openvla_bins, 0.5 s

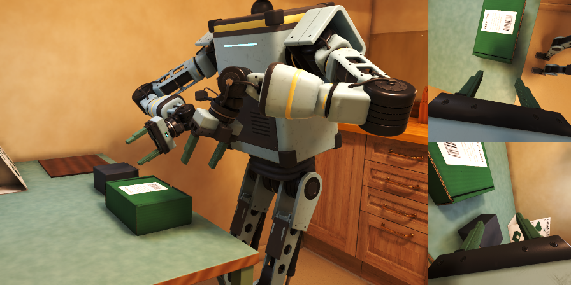R -242 28 1222, -74 54 -40, -37 -83 -42, 69. L -35 43 943, -41 85 32, 80 17 58, 70. Base. Camera 1205, 2 -98 -19

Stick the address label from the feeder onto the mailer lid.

done
